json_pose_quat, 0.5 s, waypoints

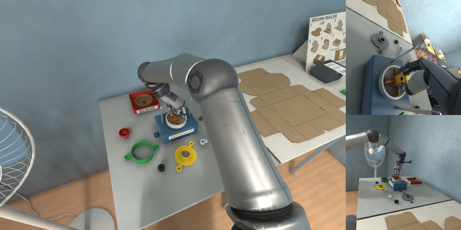R 533 -214 98, 1 -1 -100, -70 -72 0, 13, tips 1 27 102, 21 50 104, 3 55 105, -8 36 47. Base. Head -22 48. Camera 127 -33 580, 62 -25 -74, -38 -92 0
{"arm": {"position": [0.533, -0.214, 0.098], "rotation": [0.003, 0.926, -0.376, 0.004], "gripper": 0.013, "thumb": [0.001, 0.027, 0.102], "index": [0.021, 0.050, 0.104], "middle": [0.003, 0.055, 0.105], "ring": [-0.008, 0.036, 0.047]}, "base": [0.000, 0.000, 0.000], "head": [-0.390, 0.832]}

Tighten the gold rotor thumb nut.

{"arm": {"position": [0.529, -0.210, 0.099], "rotation": [0.000, 0.923, -0.384, 0.002], "gripper": 0.000, "thumb": [0.026, 0.073, 0.066], "index": [0.016, 0.022, 0.086], "middle": [0.004, 0.030, 0.092]}, "base": [0.000, 0.000, 0.001], "head": [-0.388, 0.832]}
